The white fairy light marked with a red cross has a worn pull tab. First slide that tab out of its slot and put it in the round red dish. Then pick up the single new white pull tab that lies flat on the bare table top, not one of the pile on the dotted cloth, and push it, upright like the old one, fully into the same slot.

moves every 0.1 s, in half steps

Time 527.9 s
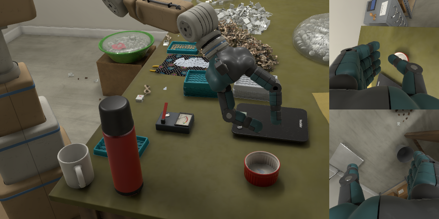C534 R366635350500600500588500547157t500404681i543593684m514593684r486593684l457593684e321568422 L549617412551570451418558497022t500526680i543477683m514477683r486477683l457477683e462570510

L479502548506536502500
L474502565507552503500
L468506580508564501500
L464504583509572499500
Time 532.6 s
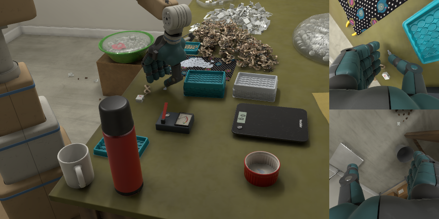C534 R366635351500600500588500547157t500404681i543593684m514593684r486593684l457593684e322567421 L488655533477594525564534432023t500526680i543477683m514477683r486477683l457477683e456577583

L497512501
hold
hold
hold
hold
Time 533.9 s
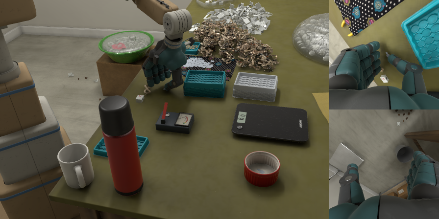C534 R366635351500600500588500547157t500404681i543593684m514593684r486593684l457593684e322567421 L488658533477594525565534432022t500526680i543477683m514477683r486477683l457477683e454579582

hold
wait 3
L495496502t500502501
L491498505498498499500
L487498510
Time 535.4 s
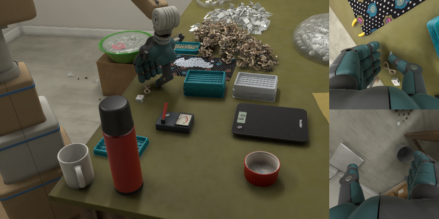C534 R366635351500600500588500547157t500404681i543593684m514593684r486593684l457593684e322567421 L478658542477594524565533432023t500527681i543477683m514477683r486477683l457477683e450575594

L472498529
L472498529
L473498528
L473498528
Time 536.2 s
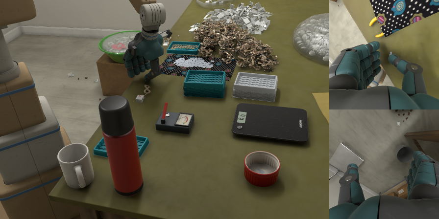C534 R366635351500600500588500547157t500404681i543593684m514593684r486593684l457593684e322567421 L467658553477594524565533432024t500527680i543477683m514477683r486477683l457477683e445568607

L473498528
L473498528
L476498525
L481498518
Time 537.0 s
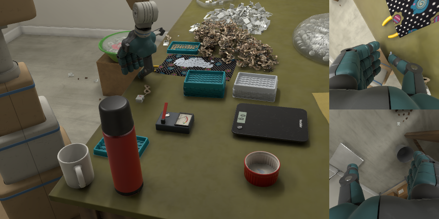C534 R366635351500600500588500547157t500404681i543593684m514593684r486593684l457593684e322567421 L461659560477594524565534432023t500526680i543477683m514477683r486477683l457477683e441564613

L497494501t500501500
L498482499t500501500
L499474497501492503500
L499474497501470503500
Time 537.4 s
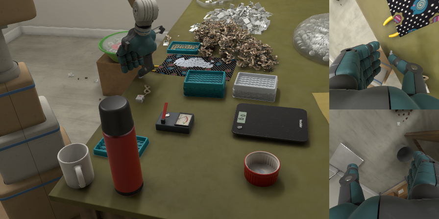C534 R366635351500600500588500547157t500404681i543593684m514593684r486593684l457593684e322567421 L461656559475594524567534434023t500527680i543477683m514477683r486477683l457477683e444561613

L497478501500450500500
L493480501500438500500
L491482501500434500500
L494486499500432500500
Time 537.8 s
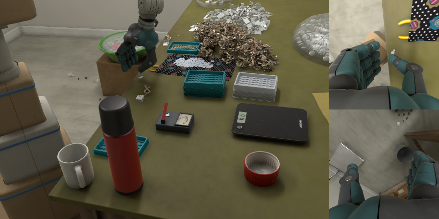C534 R366635351500600500588500547157t500404681i543593684m514593684r486593684l457593684e322567421 L460652559468594514586535463024t500527680i543477683m514477683r486477683l457477683e449549616

L496492498500432500500
L498496499498432499500
L498496499498432499500
L498496499500432500500
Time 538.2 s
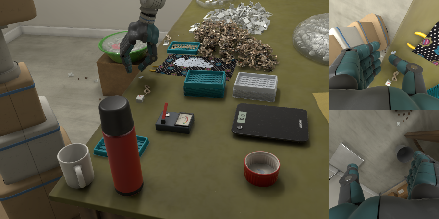C534 R366635351500600500588500547157t500404681i543593684m514593684r486593684l457593684e322567421 L460652558466594494592535517024t500527680i543477683m514477683r486477683l457477683e450538619

L501496498500432500500
L501496498500432500500
L501496498500432500500
L503496499498432499500
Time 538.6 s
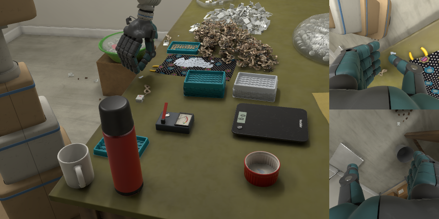C534 R366635351500600500588500547157t500404681i543593684m514593684r486593684l457593684e322567421 L461652557472594480575535557024t500527680i543477683m514477683r486477683l457477683e449530622

L504496502499432497500
L504496502501432498500
L504496502500432500500
L506496502500432500500
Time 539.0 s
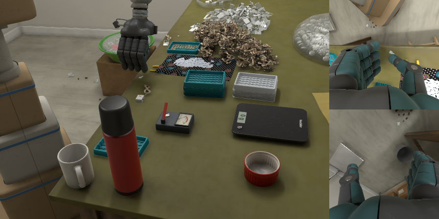C534 R366635351500600500588500547157t500404681i543593684m514593684r486593684l457593684e322567421 L463652557487594469536534587024t500527680i543477683m514477683r486477683l457477683e446525625

L506496502500436500500
L504496502500438500500
L505496504500438500500
L504498506501438498500
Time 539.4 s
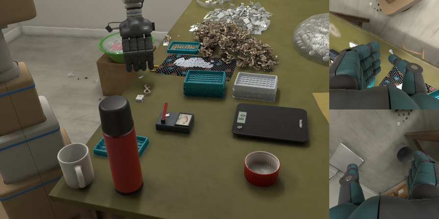C534 R366635351500600500588500547157t500404681i543593684m514593684r486593684l457593684e322567421 L465652557504594466485534593024t500527680i543477683m514477683r486477683l457477683e442525628

L506500507501438498500
L506500507500440500500
L506500507498442499500
L504502506501452498500
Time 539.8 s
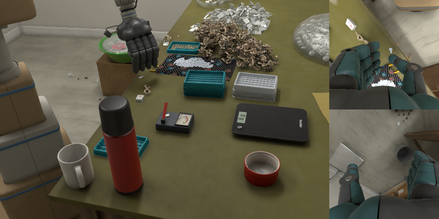C534 R366635351500600500588500547157t500404681i543593684m514593684r486593684l457593684e322566421 L467652559519594472446534577024t500527680i543477683m514477683r486477683l457477683e434530631

L500500504501468498500
L498498504500484500500
hold
hold
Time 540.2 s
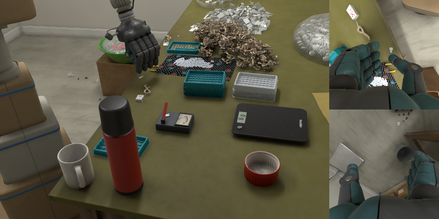C534 R366635351500600500588500547157t500404681i543593684m514593684r486593684l457593684e322566421 L467653559523594475435533568024t500527680i543477683m514477683r486477683l457477683e431533632

L497504501
L497512501
L497514501501498498500
L495514502
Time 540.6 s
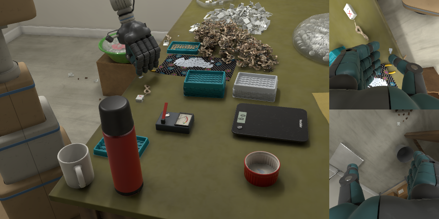C534 R366635351500600500588500547157t500404681i543593684m514593684r486593684l457593684e322566421 L467656560523594476435534568024t500527680i543477683m514477683r486477683l457477683e428537633

hold
L497500501
hold
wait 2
L497498501
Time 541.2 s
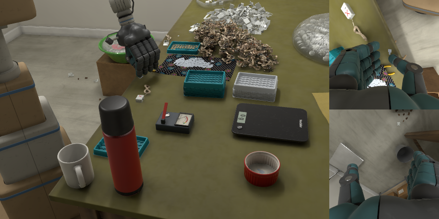C534 R366635351500600500588500547157t500404681i543593684m514593684r486593684l457593684e322566421 L467657560524594476435534568024t500527680i543477683m514477683r486477683l457477683e426540633

L497502501
L497504501
L497504501
L497504501
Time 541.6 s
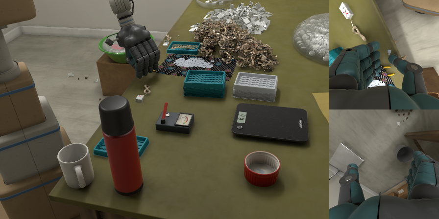C534 R366635351500600500588500547157t500404681i543593684m514593684r486593684l457593684e322566421 L467658560524594476435534568024t500527680i543477683m514477683r486477683l457477683e424542633

L498504499
L497496501
hold
hold
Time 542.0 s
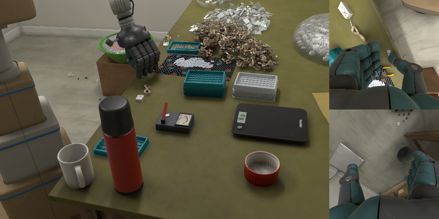C534 R366635351500600500588500547157t500404681i543593684m514593684r486593684l457593684e322566421 L467659560523594476435533568023t500526680i543477683m514477683r486477683l457477683e424542633

hold
L498496499
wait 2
L501498498
L505500493498500499500
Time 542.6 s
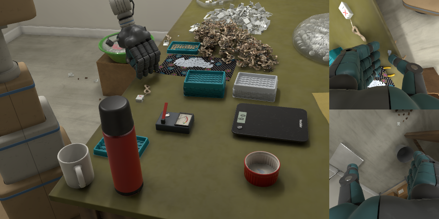C534 R366635351500600500588500547157t500404681i543593684m514593684r486593684l457593684e322566421 L467659559523594476434534568023t500526680i543477683m514477683r486477683l457477683e424542633

L506500492
L508500492498502499500
L506500492498508499500
L503500493498516499500
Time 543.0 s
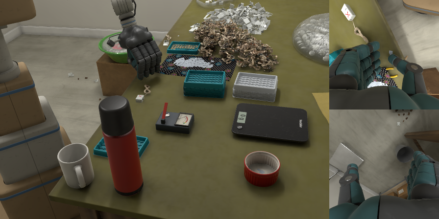C534 R366635351500600500588500547157t500404681i543593684m514593684r486593684l457593684e322566421 L468659557522594474437534570023t500526680i543477683m514477683r486477683l457477683e426543632

L503498493500520500500
L503498493501520498500t500501501
L503498493499520497500
L501498492498520499500
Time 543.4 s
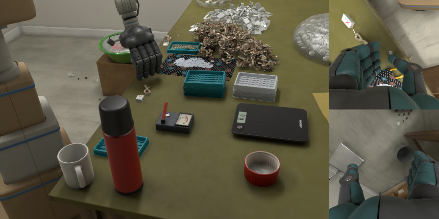C534 R366635351500600500588500547157t500404681i543593684m514593684r486593684l457593684e322566421 L469659556519594472447534578023t500526680i543477683m514477683r486477683l457477683e429542631

L501500492498520499500
L501500492498522499500
L501498492500522500500
L502498490500520500500
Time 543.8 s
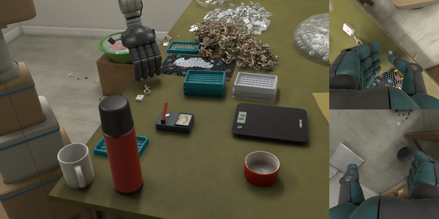C534 R366635351500600500588500547157t500404681i543593684m514593684r486593684l457593684e322566421 L470659554513594469462534586023t500526680i543477683m514477683r486477683l457477683e432541630

L500498489498520499500t500501501
L499498493498520499500
L499498493498520499500
L499498491498522499500
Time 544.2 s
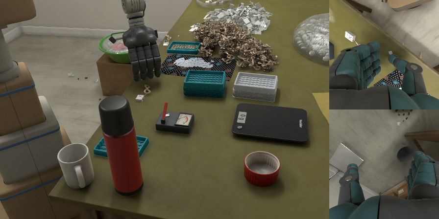C534 R366635351500600500588500547157t500404681i543593684m514593684r486593684l457593684e322566421 L470659552509594467475535591023t500526681i543477683m514477683r486477683l457477683e434540629

L498498488500522500500
L498498490500520500500
L497498492498520499500
L497498492498522499500t500501500
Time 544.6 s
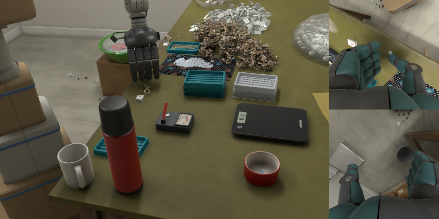C534 R366635351500600500588500547157t500404681i543593684m514593684r486593684l457593684e322566421 L469659550503594465490535593023t500526681i543477683m514477683r486477683l457477683e437541627

L497498492500522500500
L495498491500520500500
L495498491498520499500
L495498491500520500500
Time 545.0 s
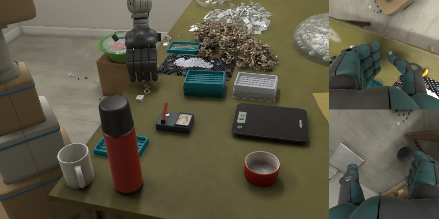C534 R366635351500600500588500547157t500404681i543593684m514593684r486593684l457593684e322567421 L469659548498594465505535594023t500527681i543477683m514477683r486477683l457477683e439542626

L495498491500520500500
L495498491498520499500
L494498493498520499500
L494498493500522500500
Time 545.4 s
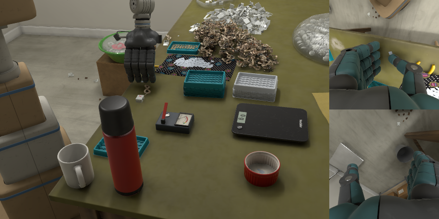C534 R366635351500600500588500547157t500404681i543593684m514593684r486593684l457593684e322567421 L468659546493594466520535592023t500526680i543477683m514477683r486477683l457477683e440543625

L494498493500522500500
L492498492500520500500
L492498492500520500500
L492498492500520500500
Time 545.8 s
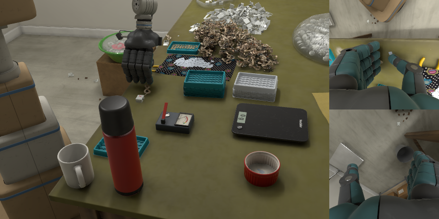C534 R366635351500600500588500547157t500404681i543593684m514593684r486593684l457593684e322567421 L467659544488594468534534587023t500526680i543477683m514477683r486477683l457477683e441545623

L492498494500520500500
L492498494500520500500
L492498494498520499500
L492498494498520499500
